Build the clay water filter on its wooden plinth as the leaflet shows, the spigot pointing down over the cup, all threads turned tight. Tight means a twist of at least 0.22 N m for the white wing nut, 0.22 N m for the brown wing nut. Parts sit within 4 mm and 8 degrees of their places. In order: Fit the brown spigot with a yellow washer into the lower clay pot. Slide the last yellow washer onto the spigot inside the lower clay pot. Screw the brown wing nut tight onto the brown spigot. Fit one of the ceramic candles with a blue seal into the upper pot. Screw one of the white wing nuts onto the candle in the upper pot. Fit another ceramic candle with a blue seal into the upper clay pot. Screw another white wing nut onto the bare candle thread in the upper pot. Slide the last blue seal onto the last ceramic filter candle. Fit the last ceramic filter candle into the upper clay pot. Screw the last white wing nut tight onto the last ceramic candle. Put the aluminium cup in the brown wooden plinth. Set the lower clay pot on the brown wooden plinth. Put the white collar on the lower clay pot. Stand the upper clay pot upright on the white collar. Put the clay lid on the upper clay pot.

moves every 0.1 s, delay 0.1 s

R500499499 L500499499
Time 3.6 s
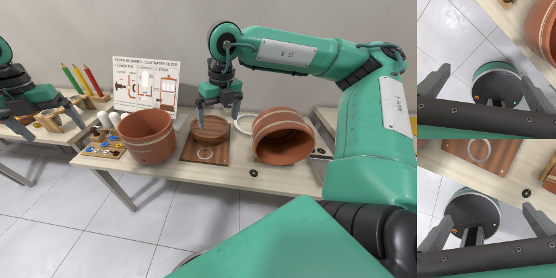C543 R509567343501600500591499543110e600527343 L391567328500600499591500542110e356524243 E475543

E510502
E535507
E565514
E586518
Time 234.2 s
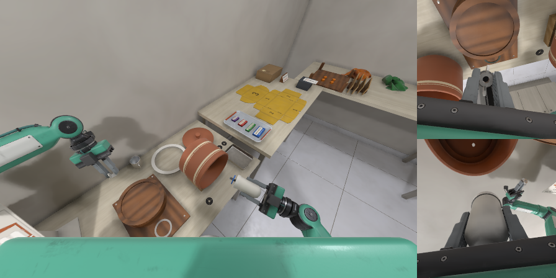C548 R535630307413493549453540422049e610634192 L408624314532591472590480539021e338568247 E500548

B517488448
B515490456
B513491463
B510493471
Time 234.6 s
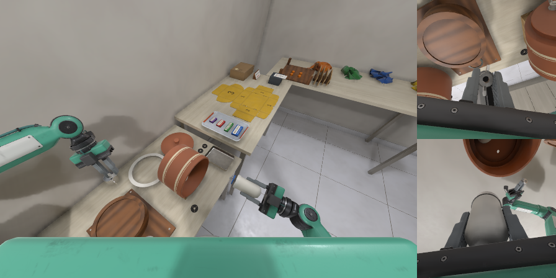C548 R535630307413493549453540422049e610634192 L408624314532591473590480539021e339568249 E500548

B507495478
B505497486
B502499494
hold
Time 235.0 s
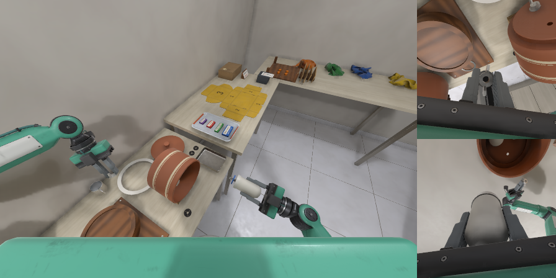C548 R535630307413493549453540422049e610634191 L408623314532591473590480539021e340568251 E500548

hold
hold
hold
hold
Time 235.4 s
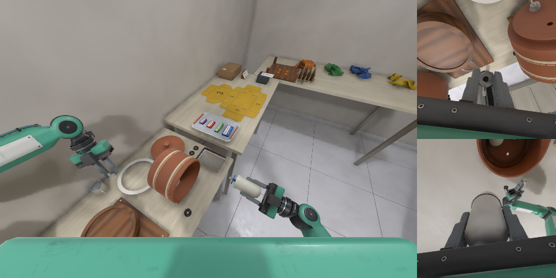C548 R535630307413493549453540422049e610634192 L408624315532591473590480539021e340568252 E500548

hold
hold
Re510496504
Re528487511
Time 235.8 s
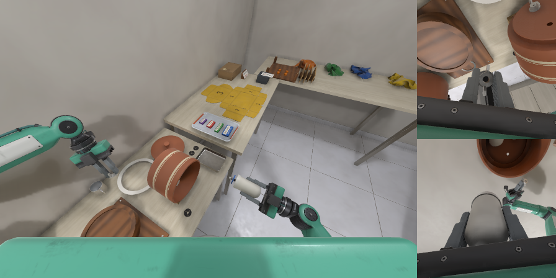C548 R535630307413493549453540422049e610634192 L408624315532591473590480539021e340568252 E500548

Re540481517
R501499499e541478520
Re536479521
Re531480521
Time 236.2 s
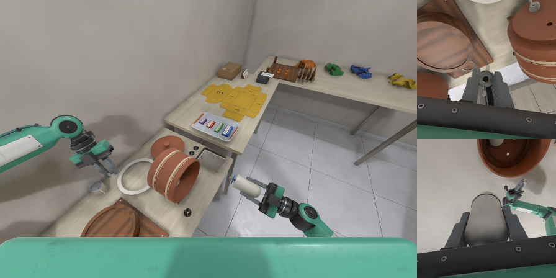C548 R534630307413493549453540422049e624627198 L408623315532591473590480539021e340568252 E500548

Re527482521
Re523483520
R501499499e521484520
Re518485519
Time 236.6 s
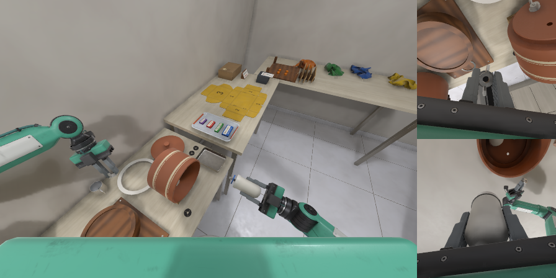C548 R534630307413493549453540422049e636619206 L408623315532591473590480539021e340568252 E500548

Re516486518
R500498499e511489514
Re505495507
hold
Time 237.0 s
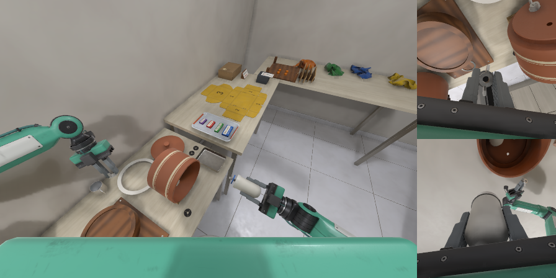C548 R534630307413493549453540422049e643613213 L408624315532591473590480539021e340568252 E500548

hold
hold
R503505493501492498500e507493509 L503498503498499497500
R505511487502483496500e513487519 L505497508496497494500
R505511489499477495500e515486531 L508494515494495492500
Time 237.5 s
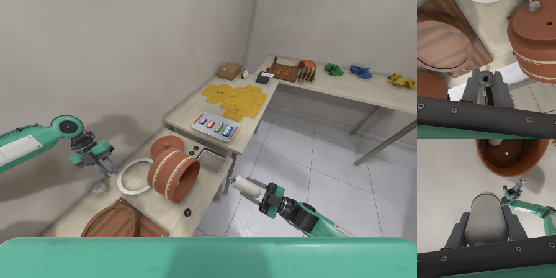C548 R535631306411494545457541420049e645611215 L408623315534590472589479540021e340569253 E500548

R502506495495475496500e511493538 L511490519492494492500
R490498507488478498500e499509543 L513488522490493493500
R475494518485483500500e488523548 L513488524488492495500
R458500517489491499500 L512494522487492496500
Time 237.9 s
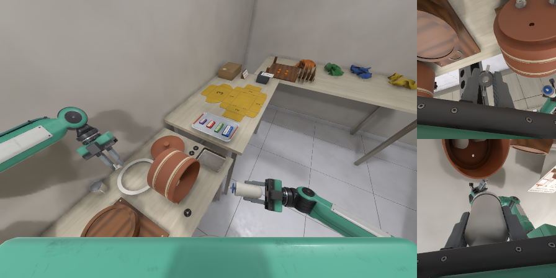C548 R535634304401500517484538409049e648610230 L412621322545583466584474548021e343574261 E500548

R447510511496495498500 L511501519487493496500
R442515507500495496500 L510508514488493496500
R442517508502492495500 L509515511488492496500
R444517512502488494500 L508521509488492496500
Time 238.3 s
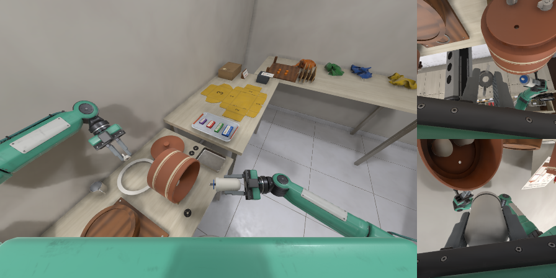C548 R513637311400504501500526404049e637623248 L417620332555571456575481563021e348581271 E500548

R445516516501487494500 L508523508488491496500
R445515518502496495500 L508525507488491496500
R447514516504508498500e463516526 L508527507488492496500
R456512510506519501500 L509527507488492497500
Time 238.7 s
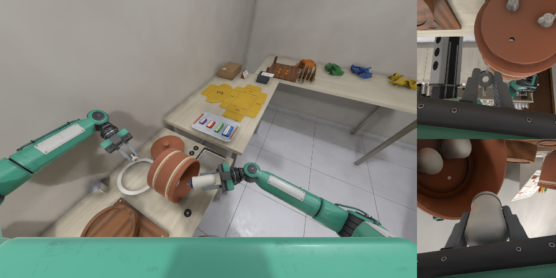C548 R490644317402512488515528405049e619632270 L421630336565558451565489575021e353588275 E500548

R468510506507525503500 L509527507488491498500
R478506502506526505500e488513486 L509525509489492499500
R484504500505524505500e495501503 L508524510489493501500
R490503499505521505500e497495515 L506521510490495502500
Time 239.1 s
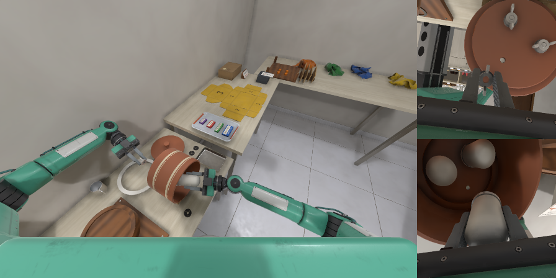C548 R474649321402509519485536408049e611638269 L424642340573546450555502583021e358596280 E500548

R494501499504517504500e494498511 L504518509492496502500
R495502498503514502500e490506500 L503513507494498502500
R496501497503512502500e488510492 L503509504495499502500
R498500497 L503504502
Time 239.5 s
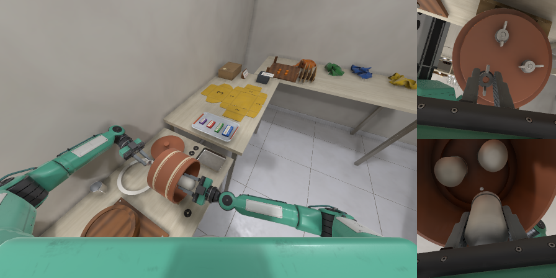C548 R470651321411502545460540418049e608638272 L425650344575541449550514585021e364601285 E500548

R500499498500502501500
L501499499500500501500
hold
hold
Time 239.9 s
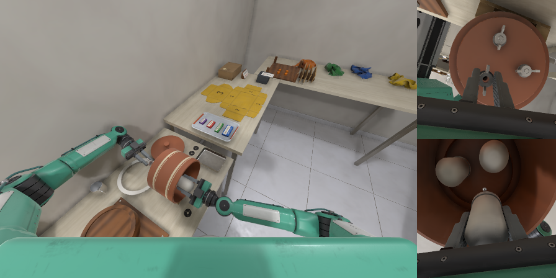C548 R469651321413501550454540421049e607640271 L426652345575541448550517585021e366602287 E500548

hold
hold
hold
R502498499
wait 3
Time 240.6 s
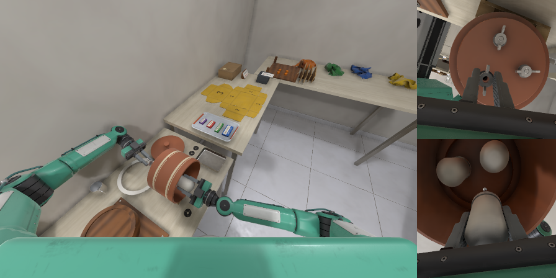C548 R470651321413501550454540421049e607639271 L426652345575541448550517585021e365602287 E500548

R486498508501501500500
R472497517
R468497520500501500500
R472498518500501500500
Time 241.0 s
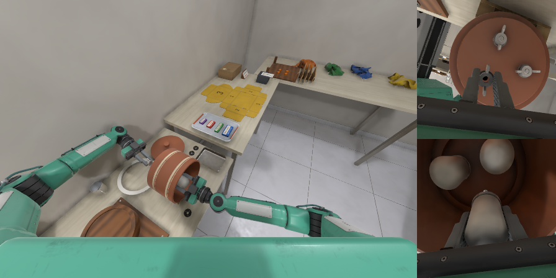C548 R464651324414500551454541421049e600641275 L426651345575541448550517585021e365602287 E500548

R478498514
R485498509
R491498505
R495498503
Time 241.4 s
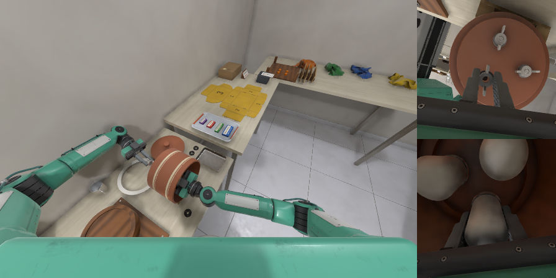C548 R453650331414500552453541422049e591641280 L426652345575541448550517585021e366602286 E500548

R497498502
R497499501
hold
hold
